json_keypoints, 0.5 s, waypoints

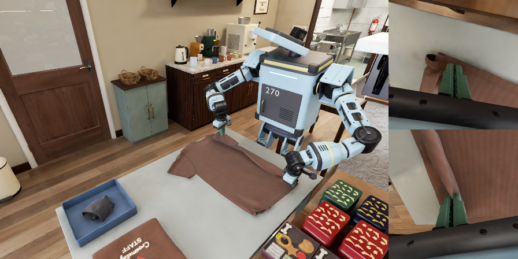R 364 -193 903, -19 1 -98, 98 1 -19, 3. L 365 310 836, -38 -1 -93, 93 -1 -38, 3. Base. Camera 1288 586 1649, -56 -65 -51, -76 65 0
{"right": {"points": [386.9, -193.7, 1020.5, 352.3, -192.8, 905.0, 374.9, -192.7, 900.5]}, "left": {"points": [410.4, 310.6, 946.7, 375.3, 309.7, 831.4, 354.4, 309.8, 840.0]}, "base": [0.0, 0.0, 0.000]}

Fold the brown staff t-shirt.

{"right": {"points": [429.8, -192.8, 996.4, 396.1, -192.0, 880.8, 416.6, -191.9, 876.7]}, "left": {"points": [408.8, 309.9, 947.3, 376.5, 309.7, 831.0, 353.2, 309.8, 840.2]}, "base": [-0.7, -0.4, 0.000]}
